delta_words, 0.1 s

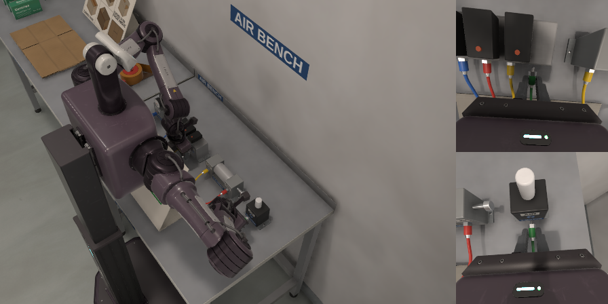R 64 1458 855, 41 86 31, 60 0 -80, 16. L -166 1462 1160, 14 98 11, 60 0 -80, 16. Base. Camera 1513, 1 78 63, 100 -1 0

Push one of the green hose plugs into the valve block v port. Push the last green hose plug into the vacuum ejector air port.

R right 1 down 1 away 1 close 16 L right 1 up 1 away 1 close 16 B500500500
